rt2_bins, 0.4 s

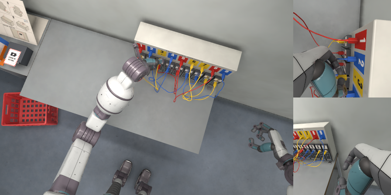R 651 -403 263, -9 59 -80, 100 5 -7, 13, tips 24 35 133, 26 82 135, 9 55 93. L 805 150 249, 66 -59 -46, 21 -45 87, 1, tips 23 -42 133, 27 -69 136, 9 -56 78. Base. Camera 463 57 1286, 14 7 -99, 43 -90 -1

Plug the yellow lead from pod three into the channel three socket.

0 128 128 128 128 128 128 227 128 128 128 128 128 128 128 128 128 128 128 128 128 128 128 255 128 128 128 128 128 128 128 128 128 128 128 128
